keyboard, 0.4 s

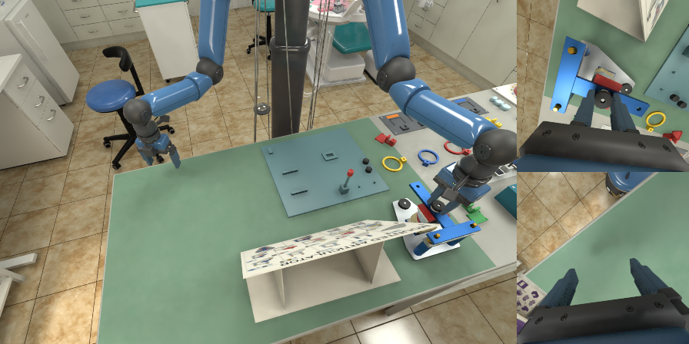R -367 675 587, 0 100 0, 99 0 -15, 94. L 470 617 357, 0 100 0, -46 0 89, 31. Base. Camera 761, -3 79 62, 100 4 0

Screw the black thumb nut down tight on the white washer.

L> e51 x3
